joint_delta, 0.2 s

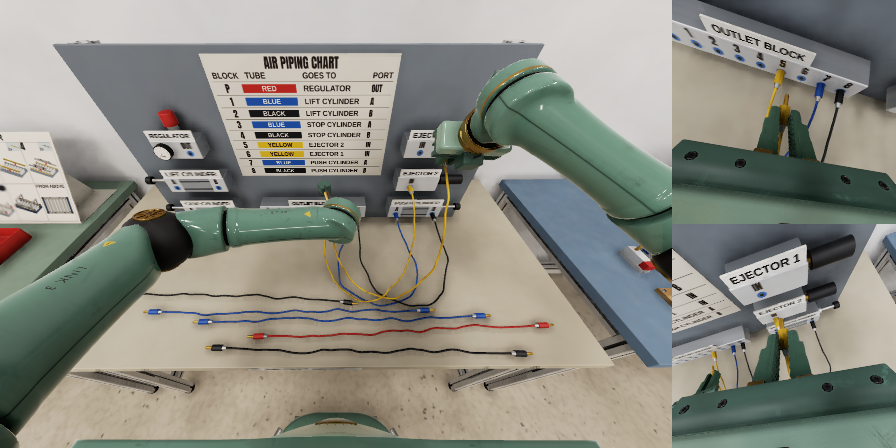R joints 78 45 -56 114 87 -117 -82, 570 -234 1128, 66 -6 -75, -9 -100 0, 12. L joints 76 10 -93 86 58 -98 -60, 579 14 917, 67 9 -74, 11 -99 -2, 12. Torso joints 349. Base. Head 0 47. Camera 142 0 1384, 68 0 -73, 0 -100 0

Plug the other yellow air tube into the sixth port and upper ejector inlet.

R461464516428420601368488 L487482480411437646392488 B500500500
